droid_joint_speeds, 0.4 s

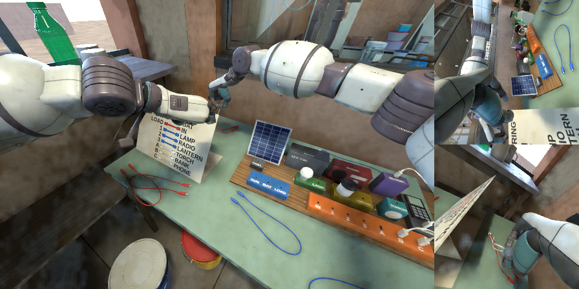R joints 122 19 -91 70 94 -53 -3, 901 96 215, 0 0 -100, 59 81 0, 0, tips 24 49 134, 28 65 136, 9 56 79. L joints 128 68 -92 136 63 -36 -16, 642 119 305, 72 -5 -69, -5 99 -13, 11, tips 22 -36 153, 24 -81 155, 9 -54 92. Torso joints 396. Base. Camera 232 12 575, 75 10 -66, 14 -99 0

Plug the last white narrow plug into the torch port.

[0.13, -0.22, 0.15, -0.36, 0.12, -0.26, -0.15, 1.00, 0.000, 0.000, 0.000, 0.000, 0.000, 0.000, 0.000, 0.000, 0.000, -0.01, 0.00, -0.01, 0.00, -0.02, 0.00, 0.01, 0.90, 0.000, 0.000, 0.000, 0.000, 0.000, 0.000, 0.000, 0.000, 0.000, 0.006, 0.000, 0.000, 0.000]
